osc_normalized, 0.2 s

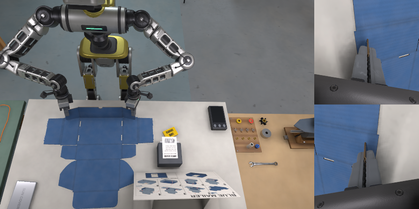R 398 -169 58, 34 0 -94, -89 -32 -33, 2. L 396 188 58, 34 0 -94, 90 -30 33, 2. Base. Camera 937 195 1176, -47 10 -88, 4 100 9

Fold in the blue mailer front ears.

[0.092, 0.060, 0.034, -0.160, 0.003, 0.435, 1.00, 0.094, -0.057, 0.035, 0.167, -0.001, -0.442, 1.00, 0.000, 0.000, 0.000]
